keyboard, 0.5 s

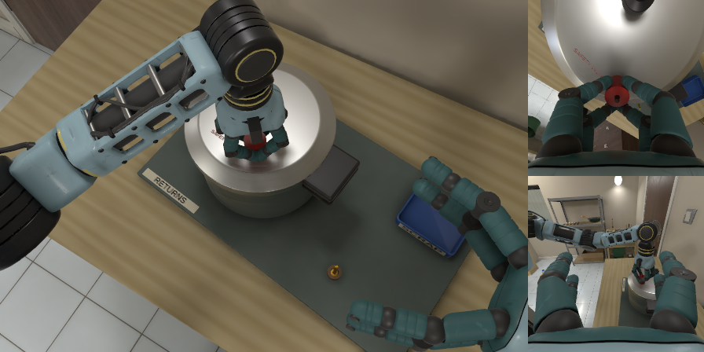R 93 370 98, -86 7 51, 51 4 86, 112, tips 19 -66 131, 19 66 131, -19 66 131, -19 -66 131. L -41 595 309, 0 100 0, 98 0 19, 10, tips 19 14 130, 19 -12 130, -19 -2 129, -19 4 129. Base. Camera 807, -4 92 40, 100 5 0

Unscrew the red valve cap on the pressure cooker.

L> z4 thumb 0 13 5 index 0 -18 8 middle 0 -18 9 ring 0 17 8
